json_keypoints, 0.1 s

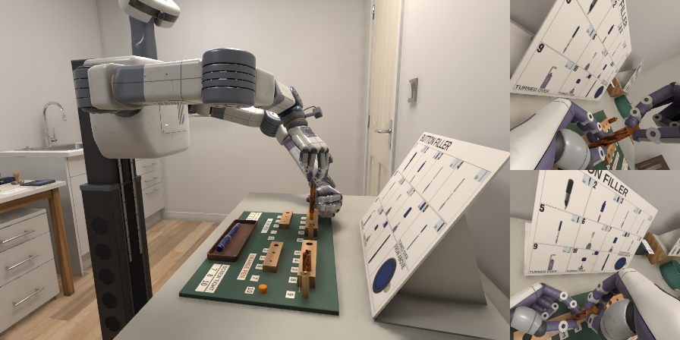R 546 -46 952, -4 2 -100, 70 -71 -4, 1, tips 13 39 123, 25 54 124, 6 57 126, -10 43 56, -22 42 51. L 551 -40 884, -55 -83 5, -82 55 18, 9, tips 16 -34 124, 24 -56 126, 7 -59 126, -10 -43 56, -22 -42 51. Base. Camera 570 -825 1121, -22 96 -18, 97 22 -3
{"right": {"points": [551.7, -48.4, 1071.5, 539.0, -38.9, 952.1, 553.8, -53.9, 951.2], "thumb": [13.3, 39.4, 123.1], "index": [24.6, 53.9, 124.5], "middle": [6.0, 57.1, 125.6], "ring": [-9.8, 42.8, 55.9], "little": [-22.1, 42.2, 51.0]}, "left": {"points": [616.9, 60.0, 877.8, 539.4, -32.3, 886.7, 562.7, -48.0, 881.5], "thumb": [15.8, -33.9, 124.5], "index": [24.1, -56.0, 125.9], "middle": [6.7, -58.8, 126.1], "ring": [-10.0, -43.1, 55.7], "little": [-21.6, -41.7, 50.6]}, "base": [0.0, 0.0, 0.000]}

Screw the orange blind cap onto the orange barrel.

{"right": {"points": [552.3, -48.2, 1071.8, 540.1, -38.6, 952.4, 554.2, -53.0, 951.5], "thumb": [16.3, 51.4, 118.1], "index": [22.6, 49.9, 122.5], "middle": [6.0, 50.1, 121.6], "ring": [-9.8, 42.8, 57.9], "little": [-21.1, 41.2, 52.0]}, "left": {"points": [615.9, 59.1, 877.7, 541.8, -35.5, 885.8, 558.1, -46.5, 882.2], "thumb": [17.8, -49.8, 119.5], "index": [21.1, -43.0, 120.9], "middle": [5.7, -50.8, 122.1], "ring": [-10.1, -43.3, 55.5], "little": [-21.2, -41.7, 50.5]}, "base": [0.0, -0.1, 0.000]}
